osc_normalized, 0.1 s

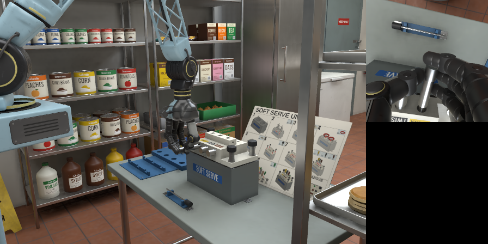R 566 -131 174, -1 1 -100, 5 100 1, 15, tips 0 -15 174, 30 2 173, 0 24 179, -30 18 178. Base. Camera -203 -892 527, 69 68 -23, 70 -72 -3

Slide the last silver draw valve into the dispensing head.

[0.013, -0.002, 0.001, 0.000, 0.002, -0.004, 1.00, 0.000, 0.000, 0.000, 0.000, 0.000, 0.000, 0.000, 0.000, 0.000, 0.000, 0.000, 0.000, 0.000, 0.000, 0.000]
